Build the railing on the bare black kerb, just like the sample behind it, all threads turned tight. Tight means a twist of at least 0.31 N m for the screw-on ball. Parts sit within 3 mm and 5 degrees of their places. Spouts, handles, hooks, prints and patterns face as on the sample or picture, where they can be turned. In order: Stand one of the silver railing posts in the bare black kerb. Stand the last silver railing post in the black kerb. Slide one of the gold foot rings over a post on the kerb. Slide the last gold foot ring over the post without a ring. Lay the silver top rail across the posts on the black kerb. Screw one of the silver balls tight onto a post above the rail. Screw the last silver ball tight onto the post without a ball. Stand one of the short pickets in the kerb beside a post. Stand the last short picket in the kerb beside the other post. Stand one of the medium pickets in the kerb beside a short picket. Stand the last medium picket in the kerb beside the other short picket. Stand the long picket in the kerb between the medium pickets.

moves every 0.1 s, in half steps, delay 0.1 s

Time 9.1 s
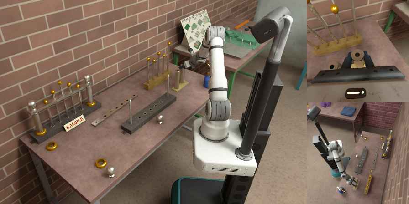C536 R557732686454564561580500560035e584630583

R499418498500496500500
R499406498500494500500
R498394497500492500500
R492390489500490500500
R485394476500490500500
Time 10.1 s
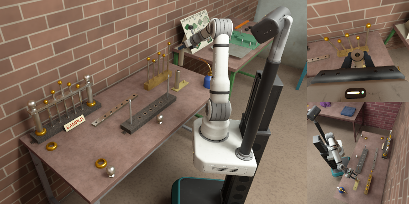C536 R549688672446564555572500570035e584611556

R449454411500490500500
R448454410500490500500
R448452410500490500500
R449454408500490500500
R452458412500490500500
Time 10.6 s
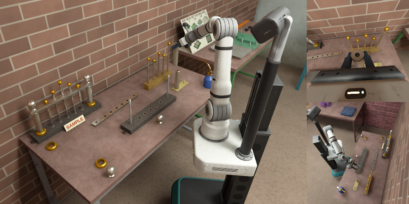C536 R536676649442564550566500575035e582604535

R455478419500490500500
R462502434500492500500
R474538457498492501500
R485562476498492501500
R494560492
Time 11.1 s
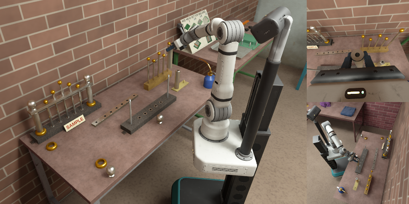C536 R526674630439564546560500580035e583602521

R499542498
R502518499
hold
hold
hold
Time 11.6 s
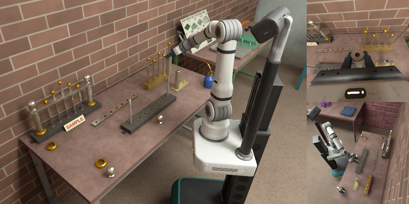C536 R525684629438564544558500581035e582603524

R502502499
R503506498
R502508496
R500510497
R500510500
R500510500
